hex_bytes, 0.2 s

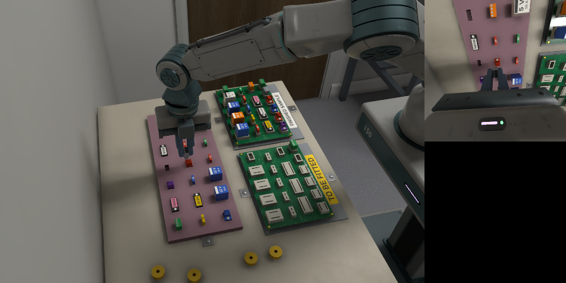R -63 671 637, 0 100 -1, 98 0 22, 11. Base. Camera 730, 0 71 70, 100 0 0

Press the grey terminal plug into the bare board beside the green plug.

79BA48802800800800FFF800800800
